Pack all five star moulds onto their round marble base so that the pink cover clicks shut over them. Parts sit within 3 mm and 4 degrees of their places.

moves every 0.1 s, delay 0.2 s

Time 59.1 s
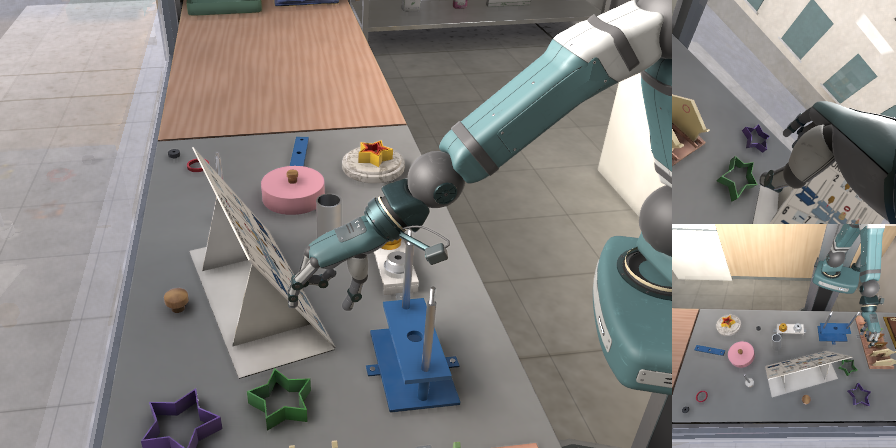C535 R494660432479598496405479477045t515506624i515588625m506544574e604568460

R470531500505498484500
R477538500505498486500
R484547500503499489500
R491550500502499494500
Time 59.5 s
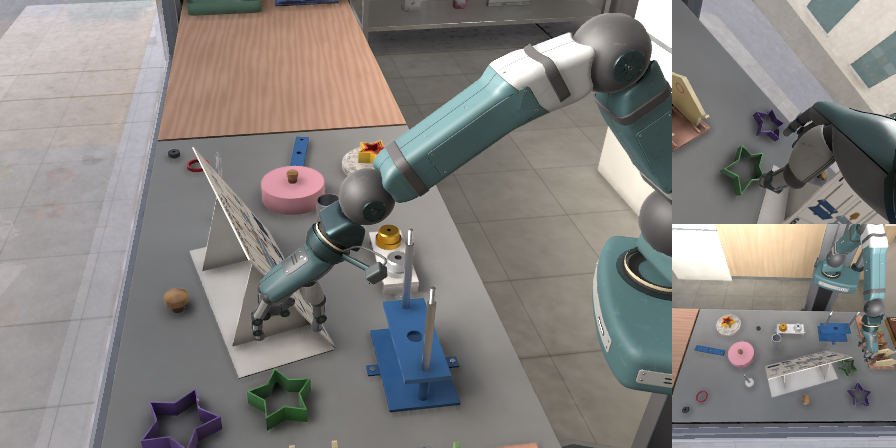C535 R483672431499600503403500475046t515505624i515588625m506544574e589576457

R496546500501500498500
R499536501500500500500
R500526501500500500500
R500516500
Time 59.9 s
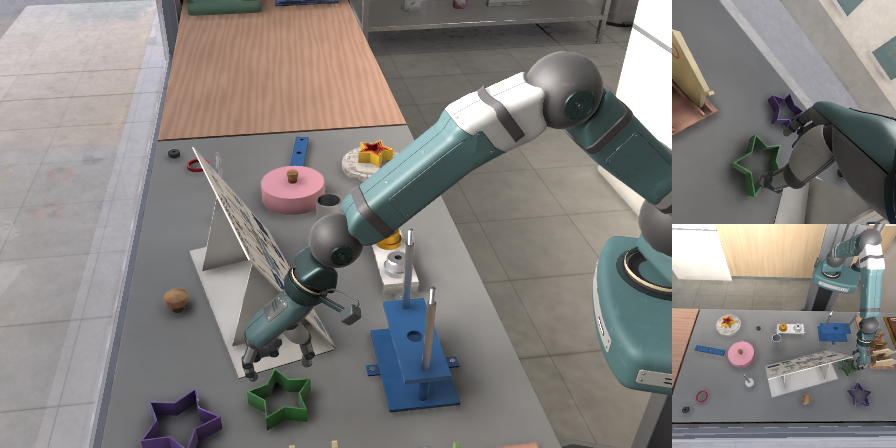C535 R480692431508599506404509474046t515505624i515588625m506544574e575587455

R500508500
hold
hold
hold
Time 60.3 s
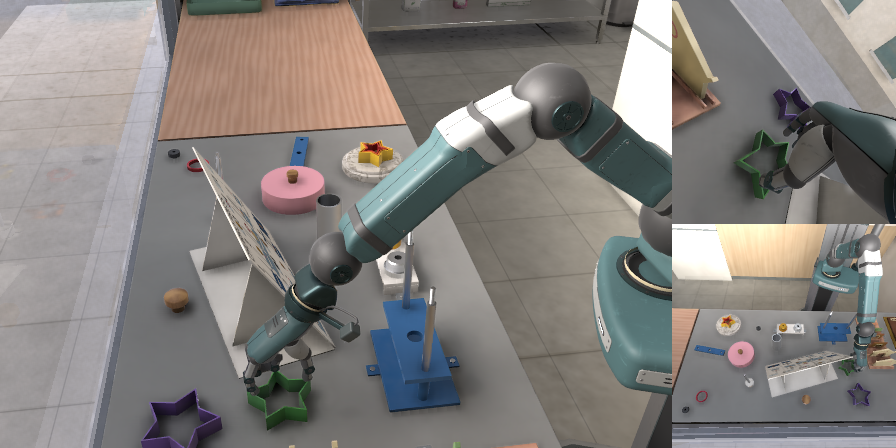C535 R480698431508599506404509474046t515505624i515588625m506544574e572591454

hold
hold
R501500499
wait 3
R500508500
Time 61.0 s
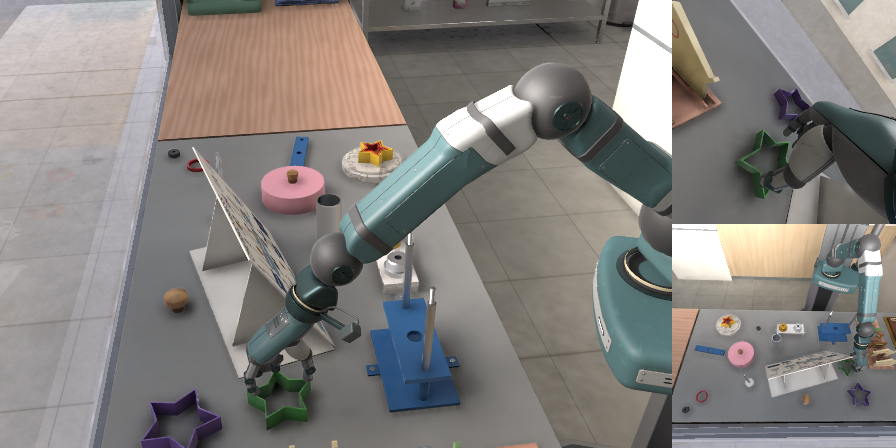C535 R480698431508600506404509474046t515505624i515588625m506544574e572591454

R501516499
R501522499
R500522500t500505500i500495500
R500517500i501495500m500500499
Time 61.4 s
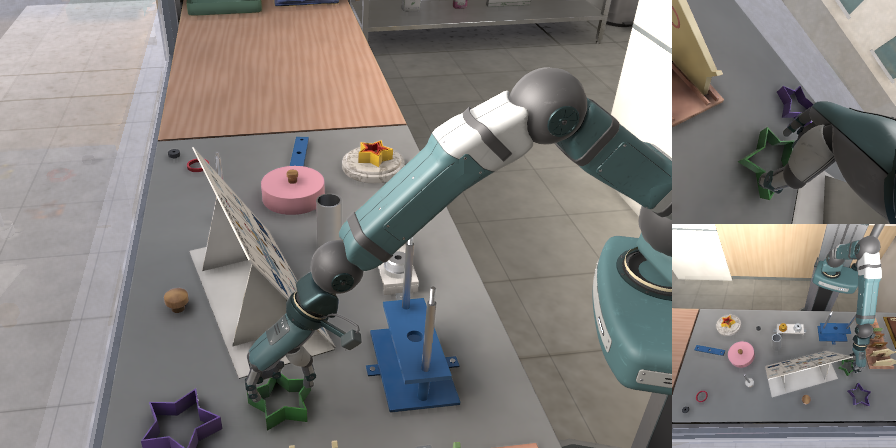C535 R480704431508599506404509474046t515505624i515588625m506544574e570594453

R500510500m500500501
R500504500t500504500i500496500m500500499
Rt500501500i500500501m500500501
R501500500502497501500
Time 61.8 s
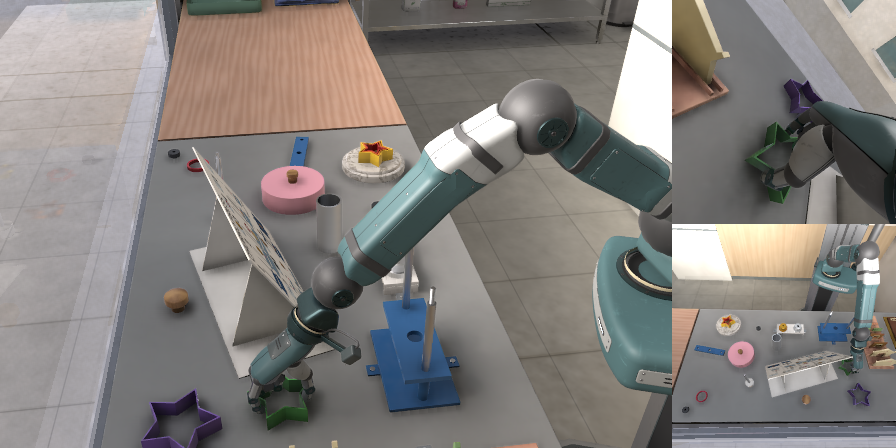C535 R480709431508599506404509474038t515510624i515583625m506544574e568596453

R501500500504493501500t500499500i500501500
R502500499506490502500
R502500499507488503500t500503500i500499499m500500499
R502500499507487503500t500506500i500496500m500500497
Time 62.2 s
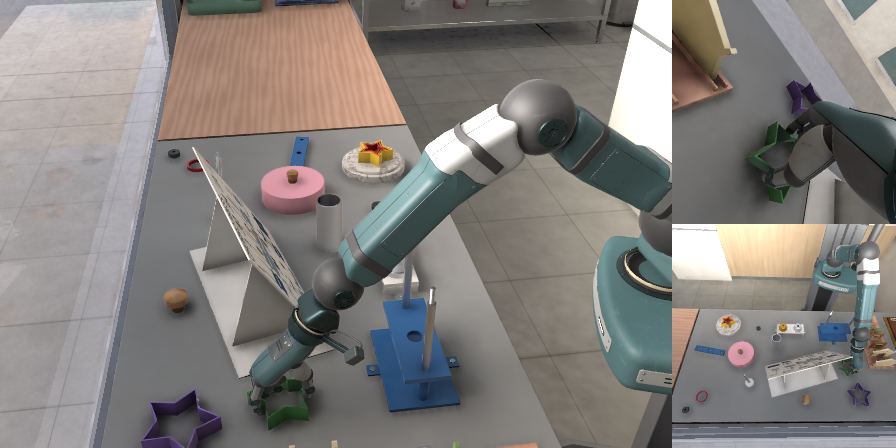C535 R480709431505599511406509466039t515510624i515584626m506544575e568596453

R502500499508487503500t501500500i500499500m500500499
R502500499508487504500t500498500i500500501m500500501
R503500499507487504500
R503500499508487505500t500499500i500500499
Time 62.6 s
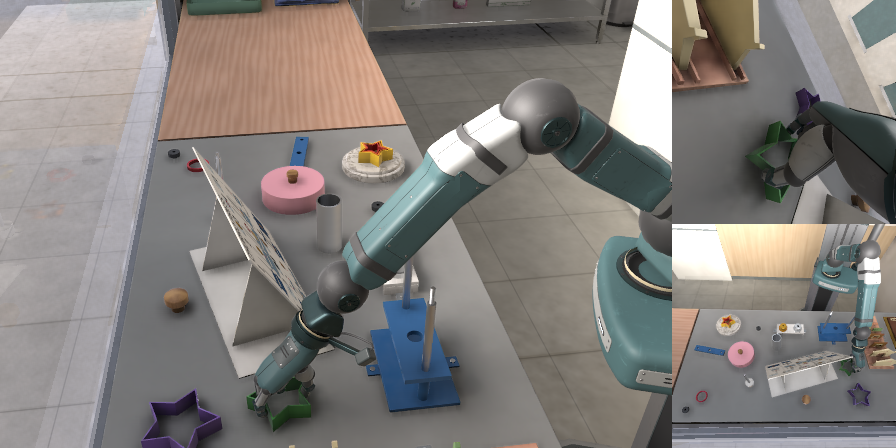C535 R481709431497597522414509449038t515510624i515584626m506543573e569595452

R503500500508487505500i500500499
R503501500507489505500
R502500500505491504500
R501500500503495503500
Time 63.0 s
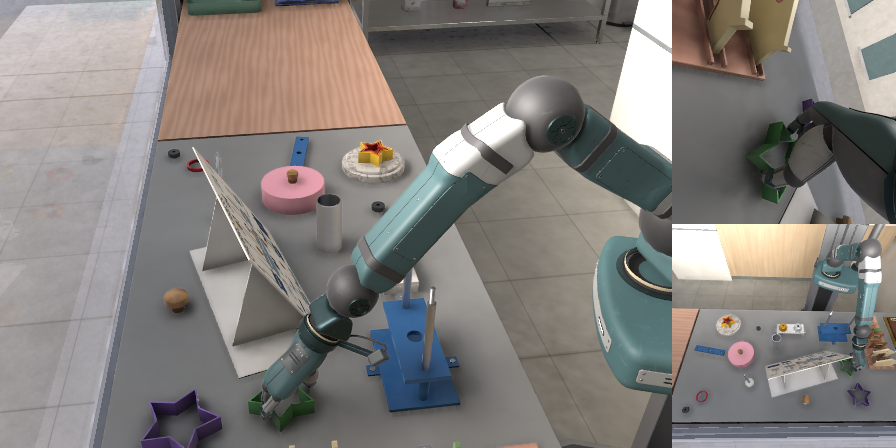C535 R482709431485594531424509435039t515509624i515584625m506544574e570594451

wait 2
Rt500505500i500494500
hold
Rt500501500i500499500
Rt500504500i500496500m500500499
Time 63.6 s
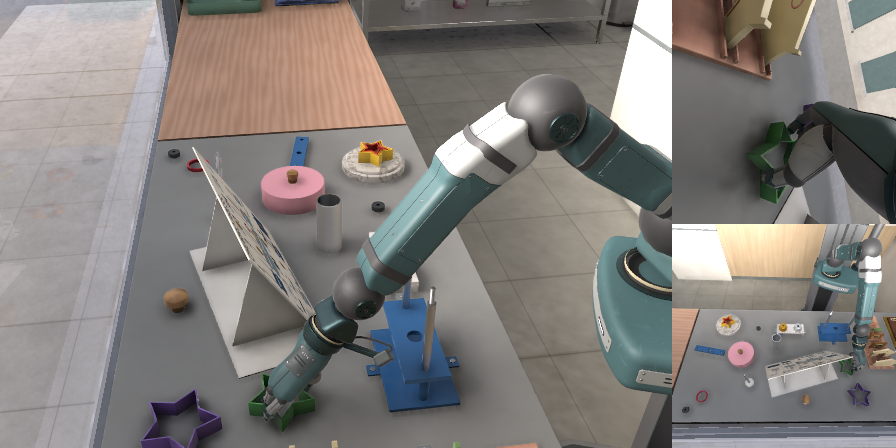C535 R482709431481593533427509432037t515510624i515582625m506544574e570594451

Rt500505500m500500497
Ri501495500
Rt501505500i501495500m500500497
Rm500500497
Rm500500497
Rm500500497
hold
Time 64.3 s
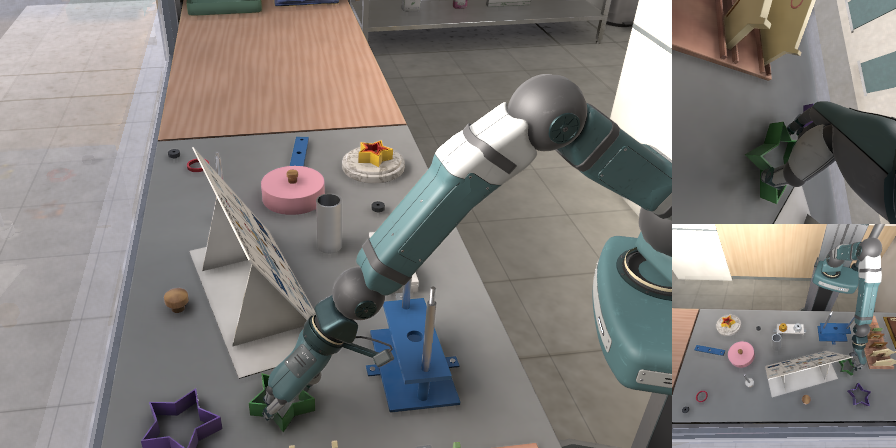C535 R482709431481593533427509432037t515511624i515581625m506544570e570594451

R500499500
R500491500
R500481500
R501468500
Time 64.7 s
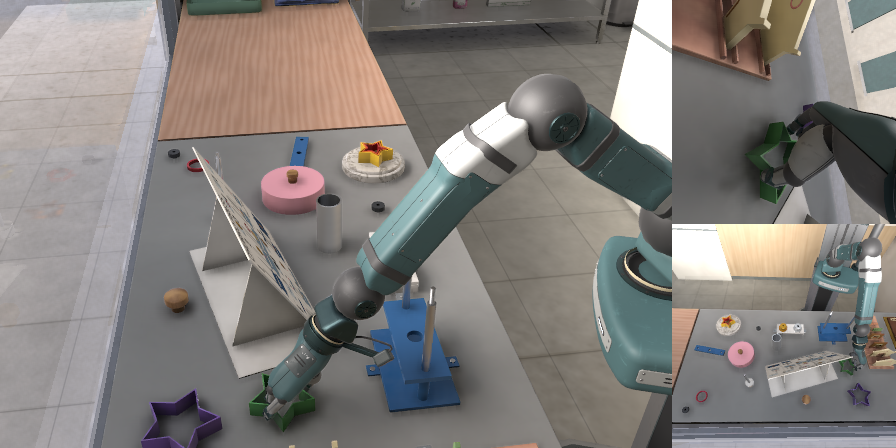C535 R481708431481593533427509432037t515511624i515581625m506544567e571593451

R500456500
R500447500
R500441500
R500439501
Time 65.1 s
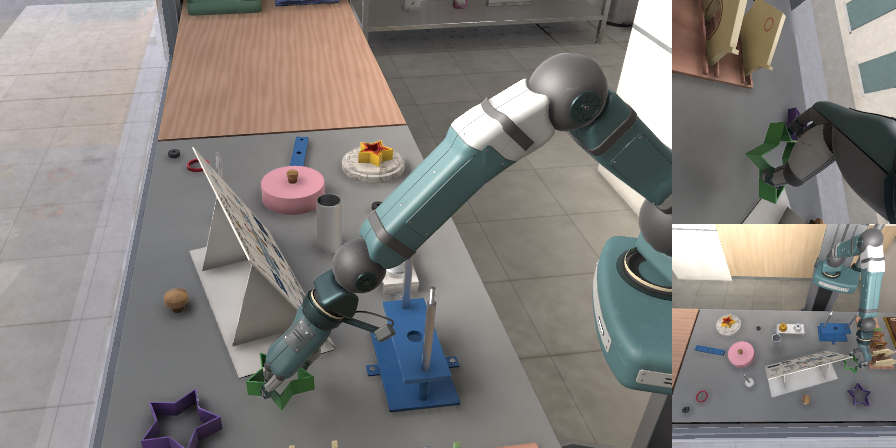C535 R482690431481593532427509432037t515511624i515581625m506544567e578585453

R500439501
R500440501
R499439501
R499439502
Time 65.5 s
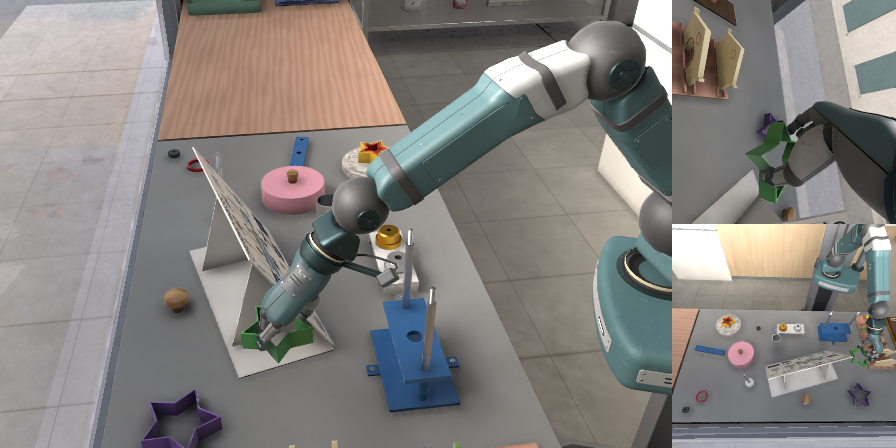C535 R482668431481593532427508432037t515511624i515581625m506544567e586578455

R499442507500501500500
R500451523499505501500
R500464540499509501500
R500483552498511502500
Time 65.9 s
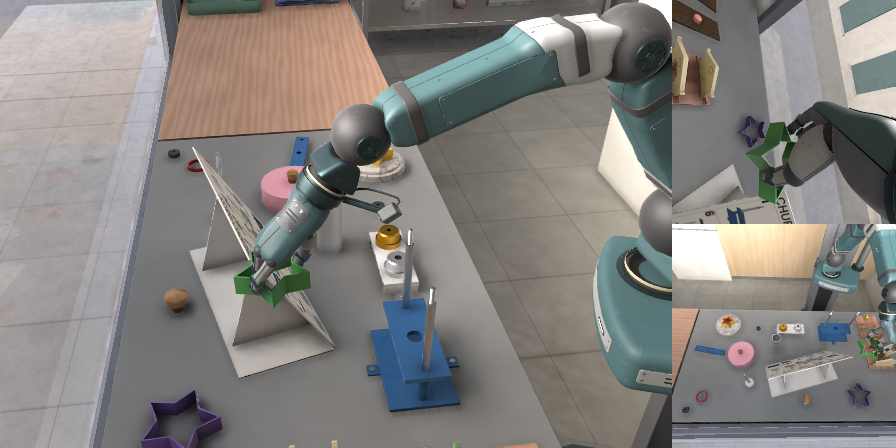C535 R482641435481593533425508434037t515511624i515581625m506544567e596572459

R500501558498512503500
R500510561499513503500
R501512563499513503500
R502513562499513503500
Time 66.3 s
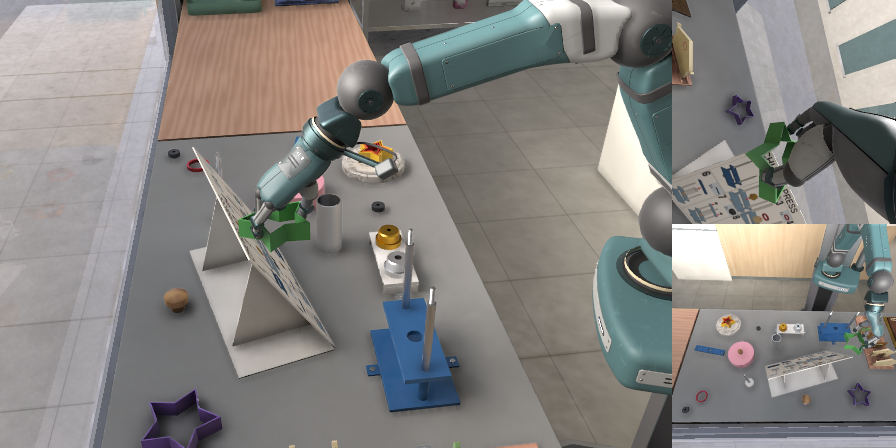C535 R481638458484593533414503448037t515511624i515581625m506544567e599570465

R504514562499512502500
R505514562500512502500
R506515562500512502500
R508515561500511501500
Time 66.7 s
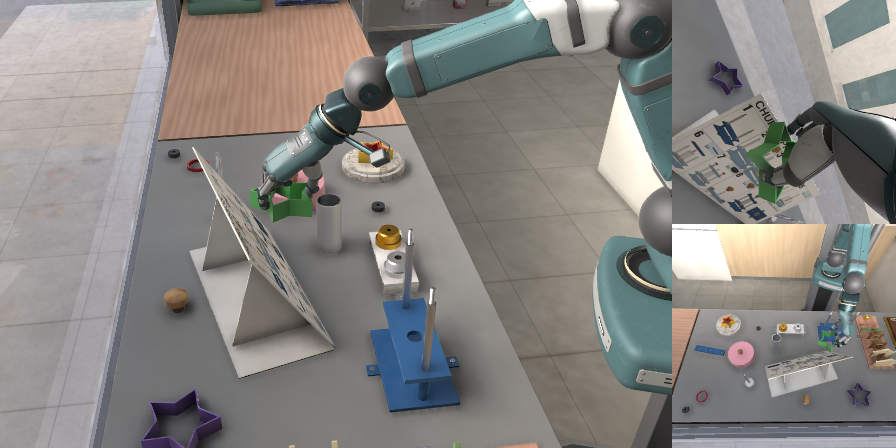C535 R482643480486593534407500463037t515511624i515581625m506544567e600569469

R509515560500511501500
R510517561501511501500
R510517561501511501500
R511517560501511500500
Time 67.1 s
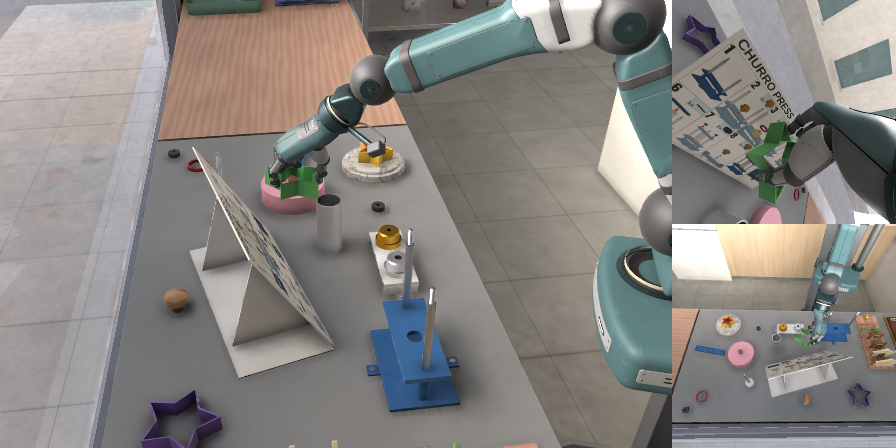C535 R485651508491593536402498481037t515511624i515581625m506544567e598571477

R512517559500510500500
R513517559501510500500
R514518558501510500500
R515518558501510499500
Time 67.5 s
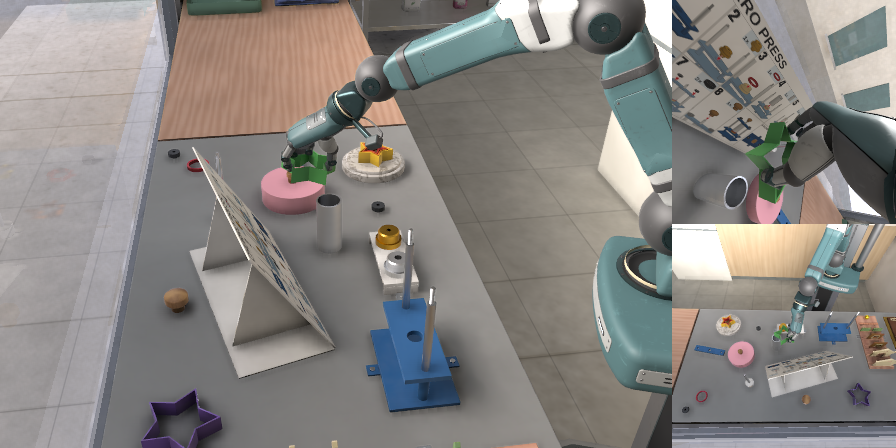C535 R489657529496593537400498495037t515511624i515581625m506544567e595573483

R516518558500509499500
R517518558501509499500
R518518557501509499500
R520518556500508498500
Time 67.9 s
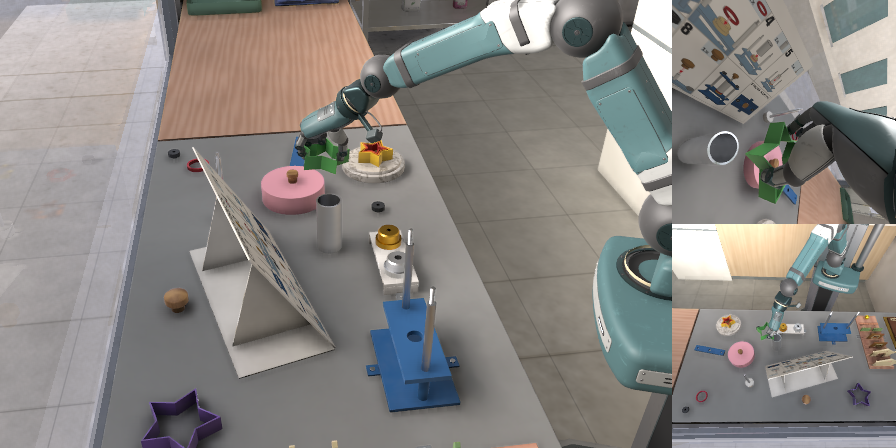C535 R496666557503593538401499510037t515511624i515581625m506544567e591579495

R521519556500508498500
R522519555500508498500
R523519554500507498500
R524519553500507498500
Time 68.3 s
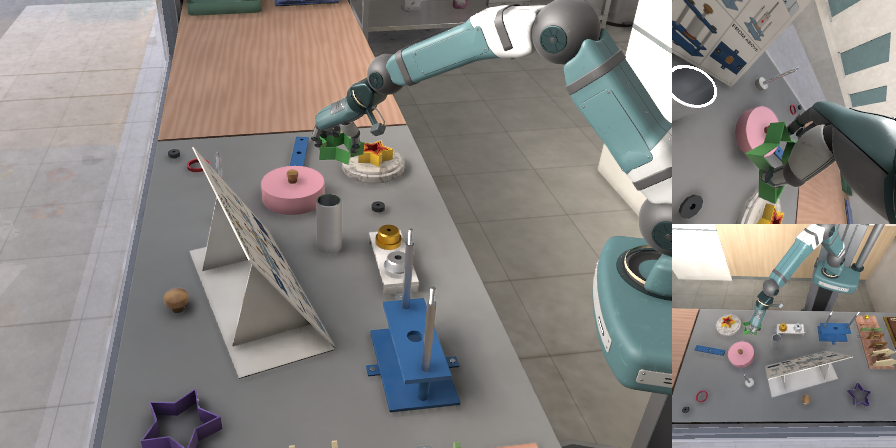C535 R503673577509593537402502521037t515511624i515581625m506544567e589585503

R525520553500507497500
R526520553500506497500
R525520552500506497500
R523519547500505498500
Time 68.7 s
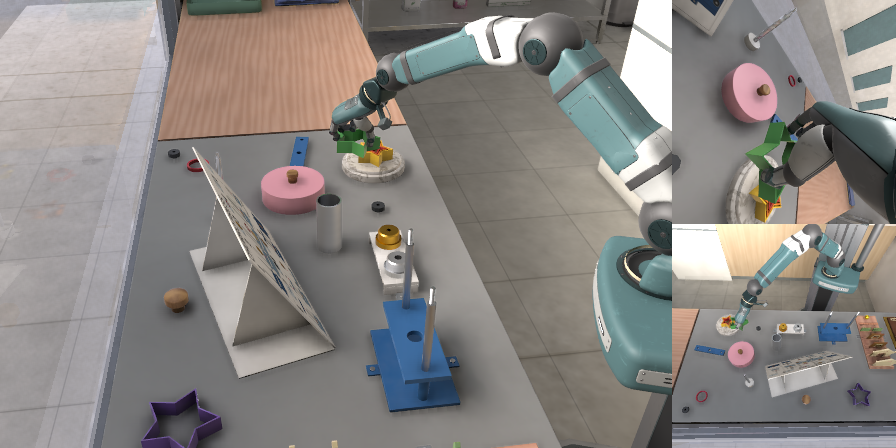C535 R514682602518592534405507532037t515511624i515581625m506544567e588597518

R519517541500504498500
R515514530500503499500
R511511520500502499500
R505508510
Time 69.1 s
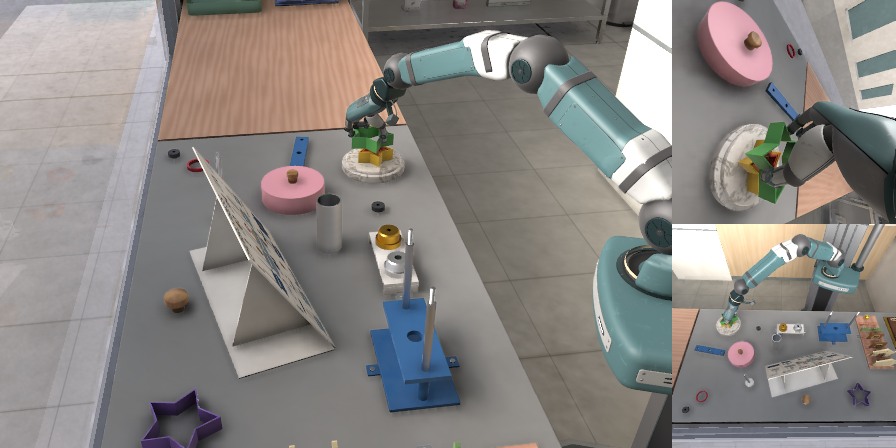C535 R521690619523592532408510538037t515511624i515581625m506544567e588610528

R502506504
hold
hold
hold
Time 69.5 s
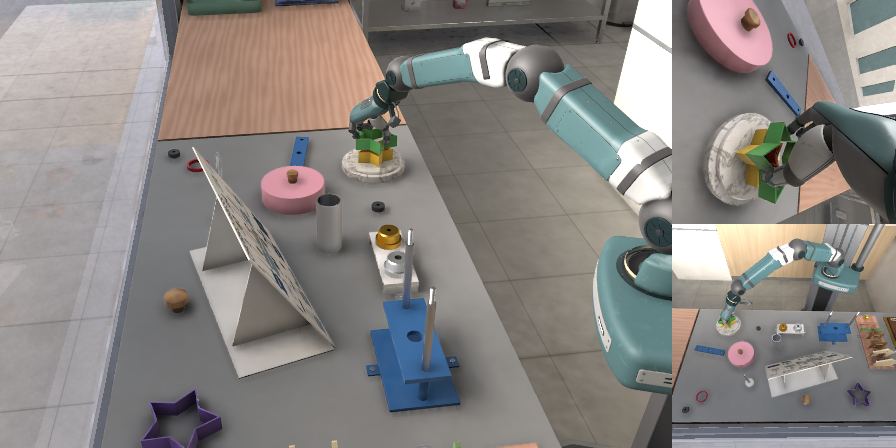C535 R523692622524592532408510539037t515511624i515581625m506544567e588613530

R500502500502500501500
R501504500503500502500
R501505500
R500505500501499500500
R499507500
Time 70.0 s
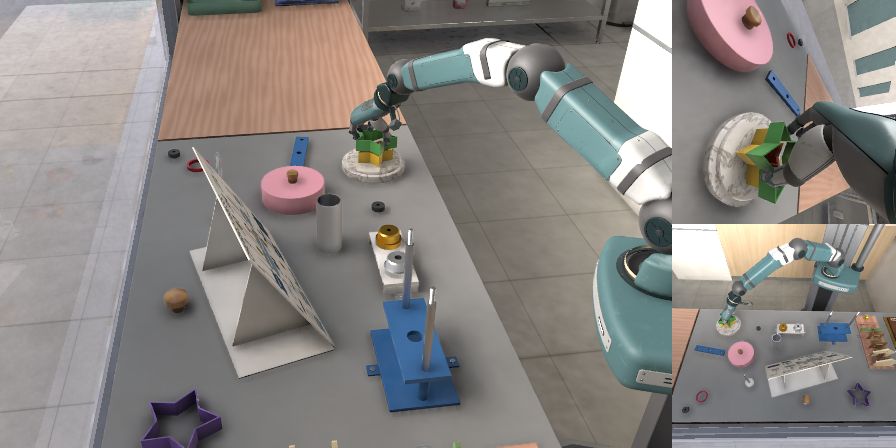C535 R523693622522591534408508539037t515511624i515581625m506544567e589612530

R500509500
R500510500501499499500
R500511499501498499500
R499511499501498499500
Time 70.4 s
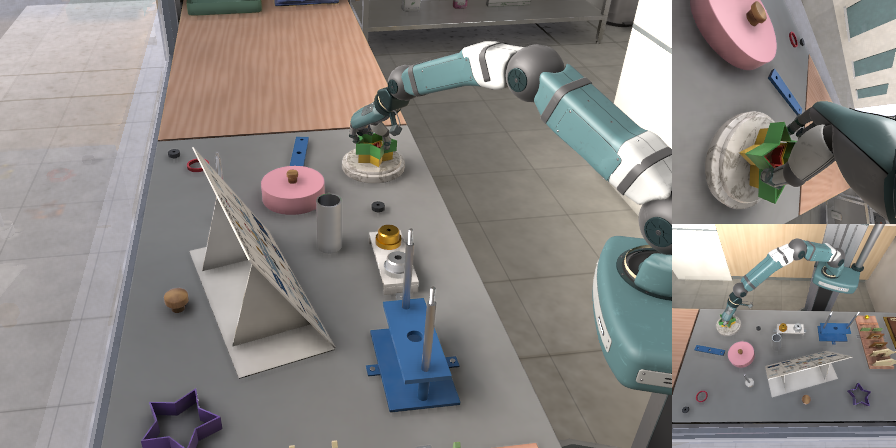C535 R523697622522591535408508538037t515511624i515581625m506544567e588614530

R499510500
R500507500500499499500
R500504500
R500502500
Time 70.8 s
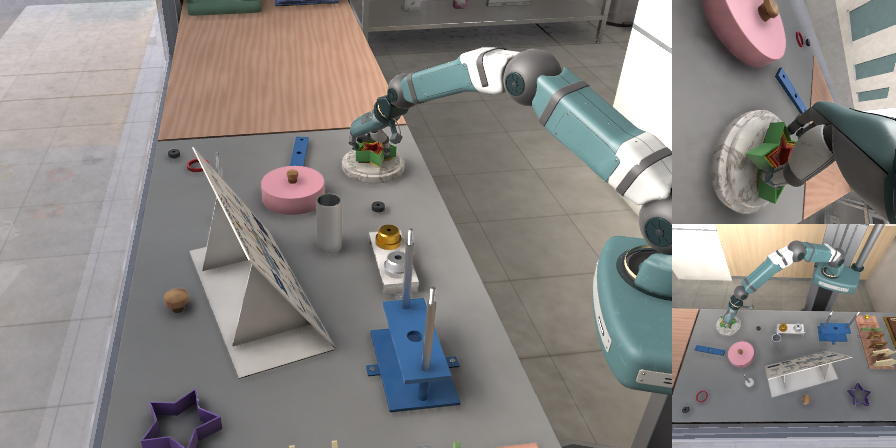C535 R523701622522590537407508536037t515511624i515581625m506544567e588615531

hold
hold
hold
Rt500503500i500498500
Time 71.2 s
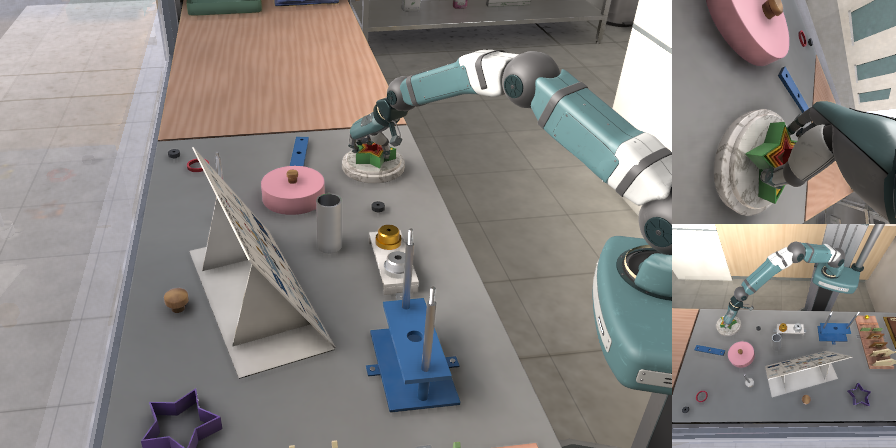C535 R523702622523590537407509535037t515511624i515581625m506544567e587616531

Rt500499500i500499500
Rt500498500i500502500
Rt500496500i500504500
Rt500495500i500505500
Rt500497500i500505500m500500501
Rm500500504
Rm500500505
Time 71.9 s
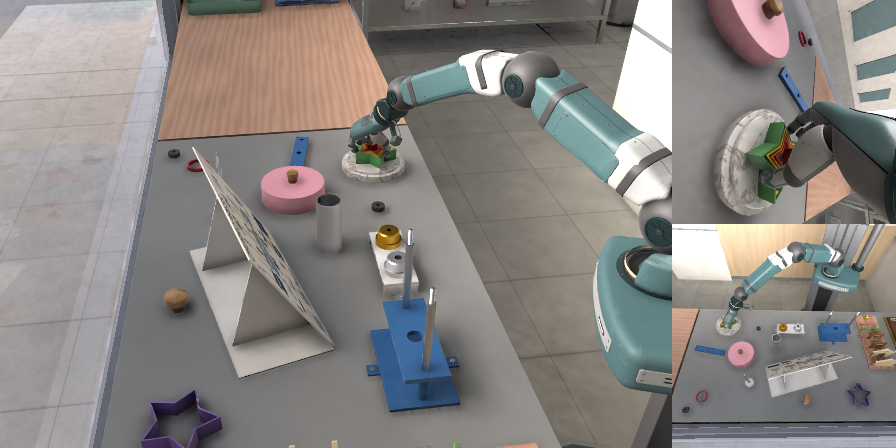C535 R523702622523590537407509535043t515506625i515586625m506544567e587616531

Rm500500505
hold
hold
Rm500500501
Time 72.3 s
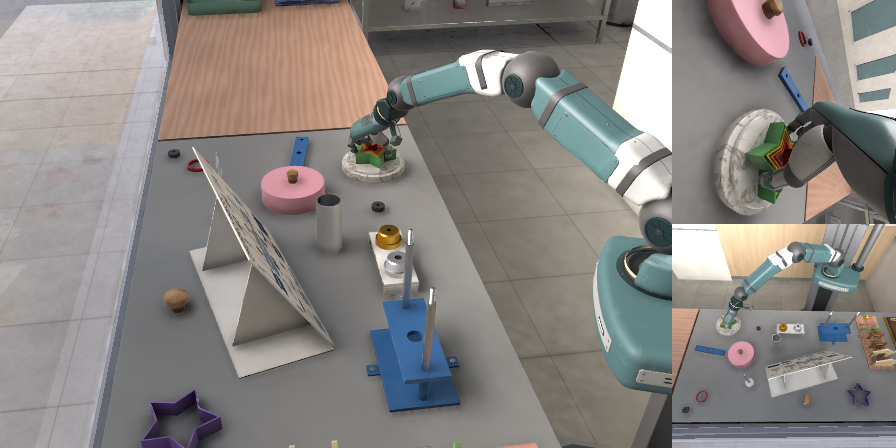C535 R523702622523590537407509535045t515505624i515588625m506543573e587616531

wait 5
R499500500
hold
hold
hold
R500491500
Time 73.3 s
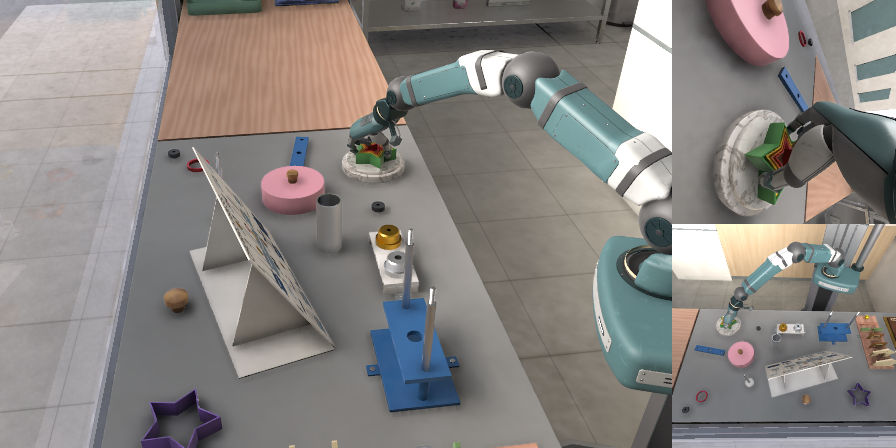C535 R522702622523590537407509535045t515505624i515588625m506543574e587616531

R500480500
R500466500
R500456498t500495500i500505500
R497447491500500501500
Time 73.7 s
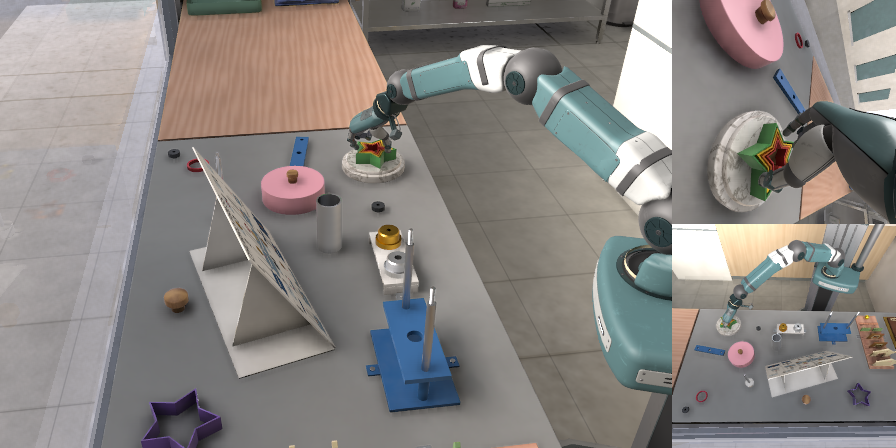C535 R522694622523590537407509535045t515505624i515588625m506543574e588612530

R493444482500500503500
R486451467501499505500
R481463454501499506500
R477475446500498507500
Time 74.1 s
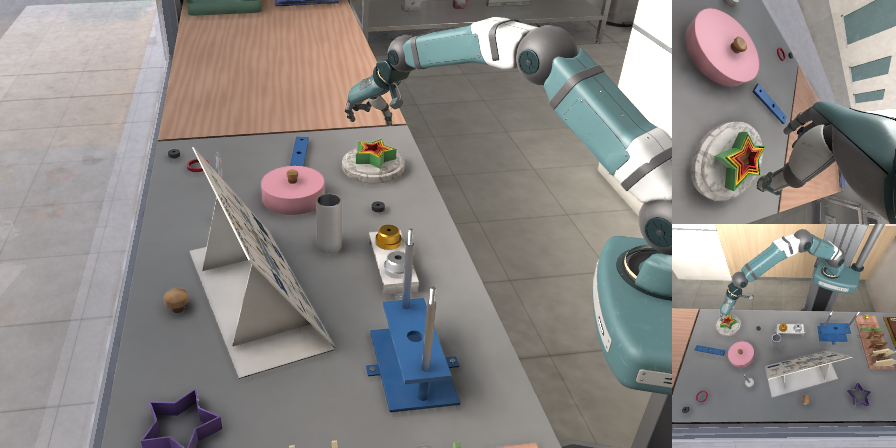C535 R520674617520591537407506535052t515501625i515593625m506543574e590603525

R476482443500497507500
R475485442500497507500
R474485441499496508500
R474486440499495507500
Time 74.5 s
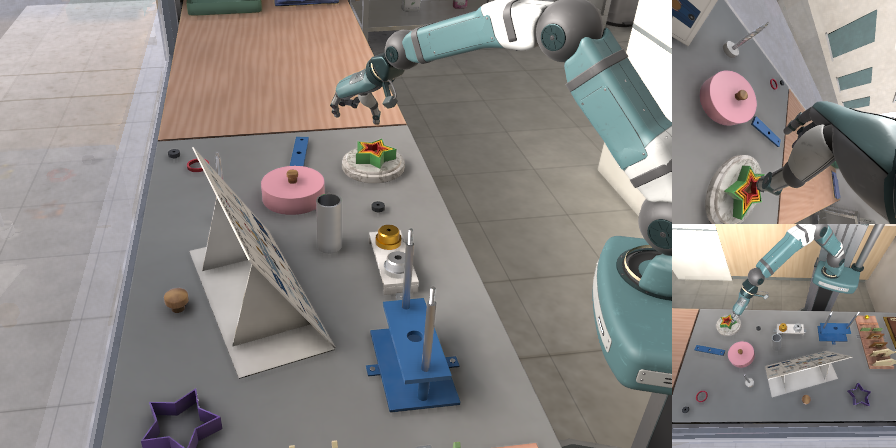C535 R511664594509592539405496532052t515501625i515593625m506543574e593587511

R474486440499494507500
R474486440499494506500
R473487440498493506500
R473488440498493505500
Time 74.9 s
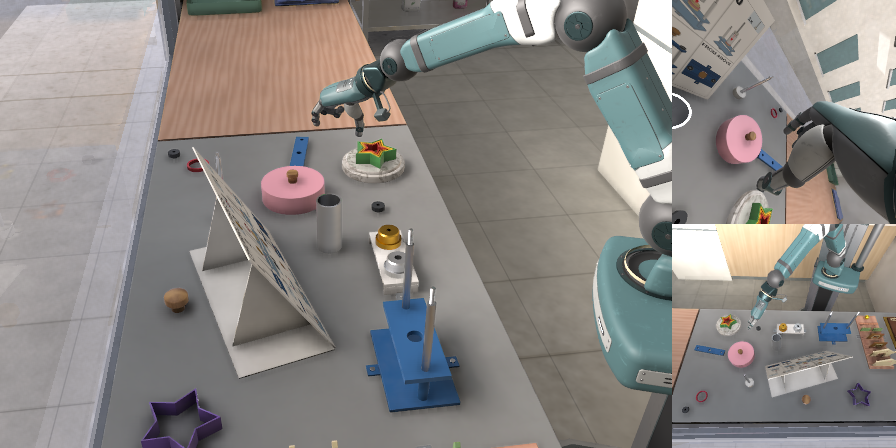C535 R499657566495592538404485524052t515501625i515593625m506543574e596576495

R473488440498492504500
R473488440498492504500
R473489440497492504500
R473488439497491503500
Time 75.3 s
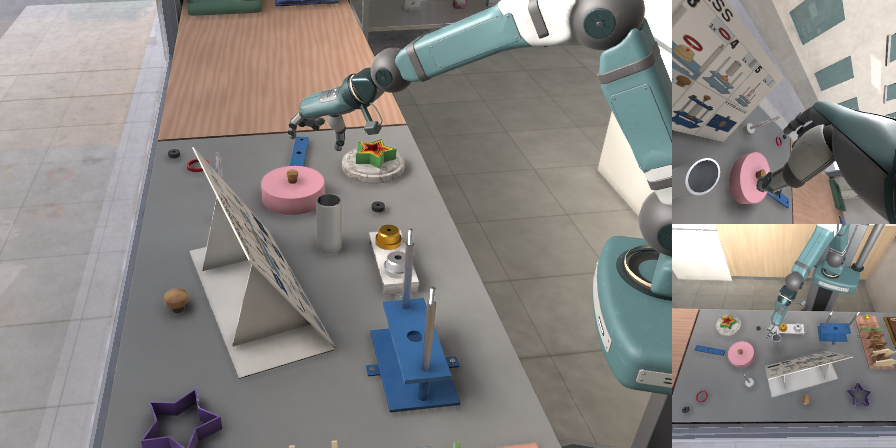C535 R488652541485593535403479513052t515501625i515593625m506543574e597573486

R473489439497491502500
R472490440497491502500
R472491440497491502500
R473492439497491501500
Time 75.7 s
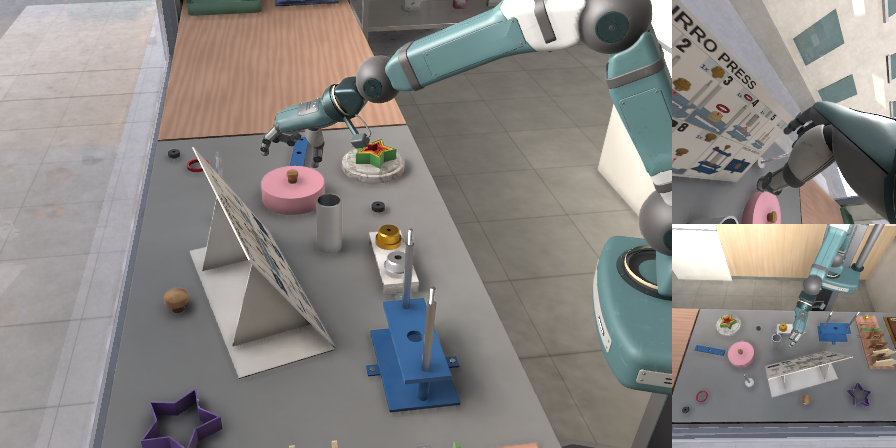C535 R477647516477593529403476502052t515501625i515593625m506543574e596572479

R473491439497491501500
R473492438497491500500
R473493438497491499500
R473494438497491499500
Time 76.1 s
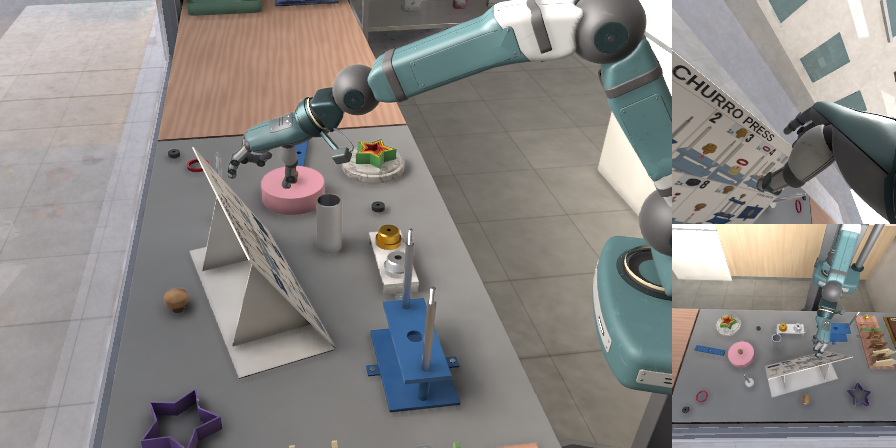C535 R468644494474594523404475492052t515501625i515593625m506543574e593573475

R473494439498491499500
R474495439498491498500
R474496438498492497500
R473497438498492496500
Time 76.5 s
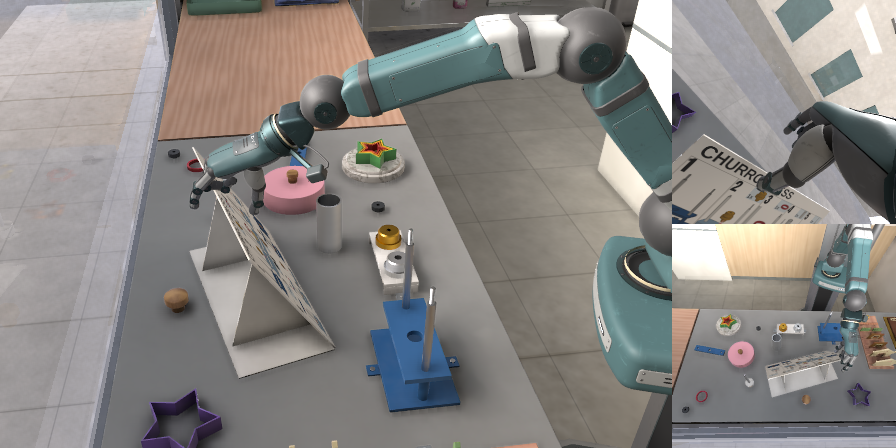C535 R456641465474595516405477479052t515501625i515593625m506543574e583580467

R473498438498492496500
R474503439499493497500
R475510442499493497500
R480529453499495498500
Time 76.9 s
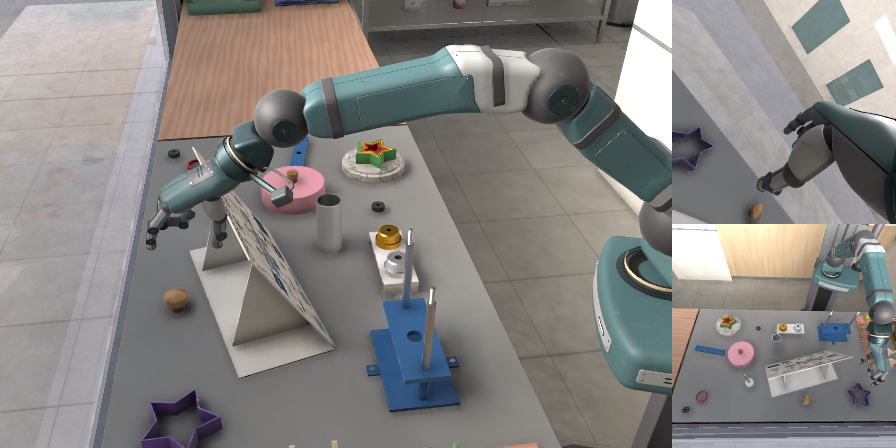C535 R446641442478597511406482470052t515501625i515593625m506543574e573589461

R486547467499497499500
R493558483
R498563494
R500565499
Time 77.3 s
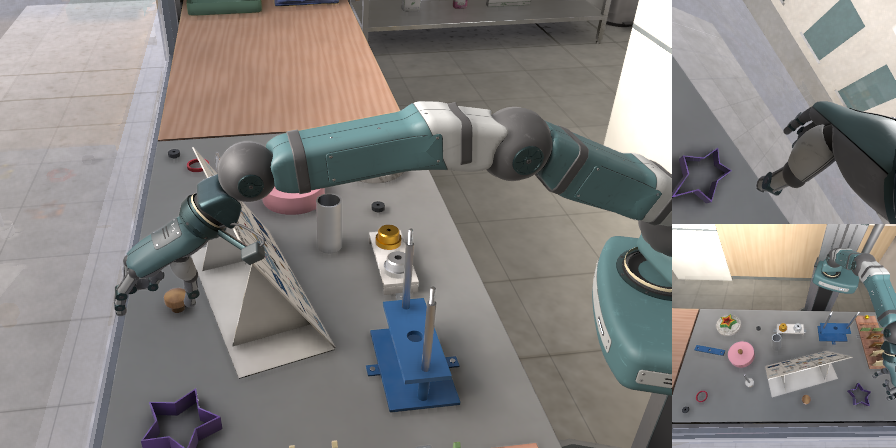C535 R439659424481598509408485464052t515501625i515593625m506543574e561608452

R500563500
R500556500500500500500
R501548500
R501536500
